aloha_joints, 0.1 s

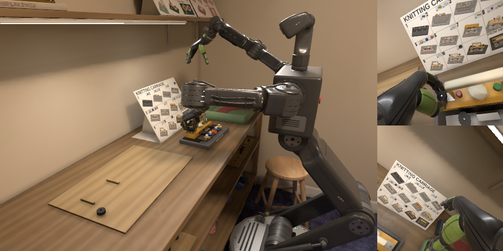R joints 114 35 -77 81 -101 93 -135, 563 -179 384, 0 0 -100, 100 0 0, 96, tips 15 -12 123, 21 106 124, 4 106 125, -13 107 122, -28 104 102. L joints 96 30 -107 114 50 -73 112, 491 51 80, 3 -20 -98, -97 -23 1, 19, tips 16 -30 124, 24 -64 125, 6 -64 124, -10 -40 60, -21 -40 55. Torso joints 364. Base. Camera -41 1133 574, 42 -83 -37, -89 -45 -1
[1.682, 0.515, -1.874, 1.983, 0.873, -1.270, 1.955, 0.20, 0.016, -0.030, 0.124, 0.024, -0.064, 0.125, 0.006, -0.064, 0.124, -0.010, -0.040, 0.060, -0.021, -0.040, 0.055, 1.991, 0.609, -1.350, 1.413, -1.768, 1.629, -2.364, 1.00, 0.015, -0.012, 0.123, 0.021, 0.106, 0.124, 0.004, 0.106, 0.125, -0.013, 0.107, 0.122, -0.028, 0.104, 0.102, 0.364, 0.000, 0.000, 0.000]

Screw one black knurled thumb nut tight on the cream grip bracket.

[1.717, 0.631, -1.928, 1.962, 0.943, -0.902, 1.502, 0.04, 0.015, -0.043, 0.120, 0.023, -0.059, 0.124, 0.006, -0.058, 0.122, -0.010, -0.041, 0.058, -0.021, -0.040, 0.053, 1.991, 0.609, -1.350, 1.413, -1.768, 1.629, -2.364, 1.00, 0.015, -0.012, 0.123, 0.021, 0.106, 0.124, 0.004, 0.106, 0.125, -0.013, 0.107, 0.122, -0.028, 0.104, 0.102, 0.364, 0.000, 0.000, 0.000]
